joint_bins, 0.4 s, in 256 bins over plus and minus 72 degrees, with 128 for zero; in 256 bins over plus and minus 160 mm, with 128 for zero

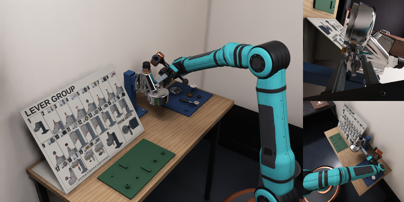R joints 0 13 107 80 108 -61, 659 209 170, -35 94 0, -45 -17 87, 30. Base. Camera -399 919 906, 70 -45 -55, -55 -84 -1

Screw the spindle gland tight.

128 128 128 128 128 46 69 128 128 128
